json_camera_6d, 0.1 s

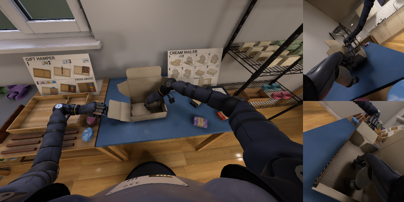R 10 48 716, 0 63 78, -99 12 -10, 50, tips 16 14 125, 21 79 126, 4 79 125, -12 79 122, -28 81 110. L -297 88 639, 63 41 67, -77 49 42, 31, tips 15 -24 124, 21 -70 125, 4 -70 125, -12 -71 122, -27 -73 109. Base. Head -5 52. Camera 610, 0 -62 -79
{"right": {"position": [0.010, 0.048, 0.716], "rotation": [0.151, 0.770, -0.620, -0.989, 0.115, -0.097], "gripper": 0.050, "thumb": [0.016, 0.014, 0.125], "index": [0.021, 0.079, 0.126], "middle": [0.004, 0.079, 0.125], "ring": [-0.012, 0.079, 0.122], "little": [-0.028, 0.081, 0.110]}, "left": {"position": [-0.297, 0.088, 0.639], "rotation": [0.153, 0.774, -0.614, -0.765, 0.486, 0.422], "gripper": 0.031, "thumb": [0.015, -0.024, 0.124], "index": [0.021, -0.070, 0.125], "middle": [0.004, -0.070, 0.125], "ring": [-0.012, -0.071, 0.122], "little": [-0.027, -0.073, 0.109]}, "base": [0.000, 0.000, 0.000], "head": [-0.088, 0.909]}

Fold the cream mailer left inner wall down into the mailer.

{"right": {"position": [0.013, 0.062, 0.732], "rotation": [0.154, 0.761, -0.631, -0.988, 0.120, -0.097], "gripper": 0.035, "thumb": [0.012, 0.021, 0.124], "index": [0.022, 0.080, 0.125], "middle": [0.004, 0.084, 0.128], "ring": [-0.012, 0.079, 0.122], "little": [-0.027, 0.081, 0.110]}, "left": {"position": [-0.290, 0.082, 0.638], "rotation": [0.153, 0.772, -0.617, -0.774, 0.482, 0.411], "gripper": 0.033, "thumb": [0.015, -0.023, 0.124], "index": [0.021, -0.071, 0.125], "middle": [0.004, -0.070, 0.126], "ring": [-0.012, -0.072, 0.122], "little": [-0.027, -0.074, 0.109]}, "base": [0.000, 0.000, 0.000], "head": [-0.087, 0.909]}
